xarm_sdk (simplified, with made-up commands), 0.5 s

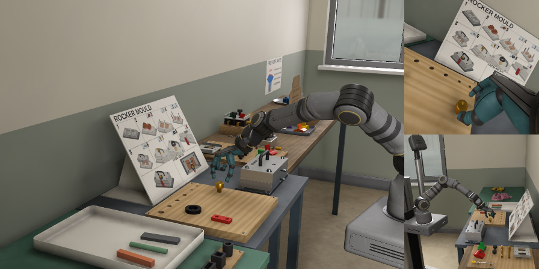R 589 181 48, 0 28 -96, 100 2 0, 24, tips 13 14 105, 13 64 105, 5 37 63. Base. Camera -260 1368 557, 60 -76 -25, -78 -62 2
arm.set_servo_cartesian([589.2, 181.3, 47.9, 179.9, -16.1, 91.3])
arm.set_gripper_position(249)
arm.move_thumb(12.7, 14.3, 104.5)
arm.move_index(13.0, 64.4, 105.4)
arm.move_middle(5.2, 36.6, 62.8)
base.move(0.0, 0.0, 0.0)

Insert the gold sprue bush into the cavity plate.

arm.set_servo_cartesian([588.2, 186.3, 29.1, 179.9, -16.1, 91.2])
arm.set_gripper_position(248)
arm.move_thumb(12.6, 14.2, 104.5)
arm.move_index(12.8, 64.5, 104.6)
arm.move_middle(5.4, 36.7, 63.2)
base.move(0.0, -0.2, 0.0)
